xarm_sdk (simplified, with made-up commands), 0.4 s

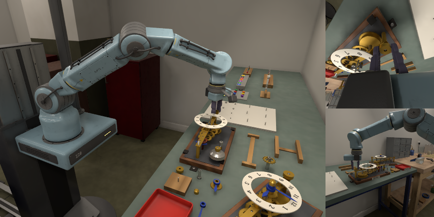R 641 280 94, 1 0 -100, 43 90 0, 23. Base. Camera 781 -530 461, -39 83 -41, 91 42 0
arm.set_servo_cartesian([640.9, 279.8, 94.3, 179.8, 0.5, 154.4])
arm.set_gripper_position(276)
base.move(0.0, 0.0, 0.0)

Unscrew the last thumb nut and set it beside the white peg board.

arm.set_servo_cartesian([633.2, 280.8, 92.5, 179.9, 0.4, 127.6])
arm.set_gripper_position(405)
